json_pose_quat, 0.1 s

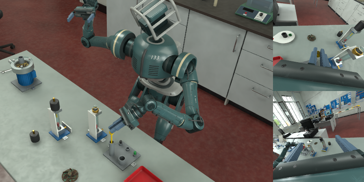R 252 -373 449, 92 37 -8, 36 -93 -11, 110. L 592 138 184, 70 -47 -54, -56 -83 0, 11. Base. Camera 1324 735 1151, -66 -43 -62, -58 82 5
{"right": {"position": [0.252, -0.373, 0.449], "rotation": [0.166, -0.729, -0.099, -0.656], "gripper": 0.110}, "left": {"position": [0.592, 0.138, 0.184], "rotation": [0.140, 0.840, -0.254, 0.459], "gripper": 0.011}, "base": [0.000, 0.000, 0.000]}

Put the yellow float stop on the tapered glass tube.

{"left": {"position": [0.591, 0.136, 0.228], "rotation": [0.144, 0.838, -0.262, 0.457], "gripper": 0.007}}
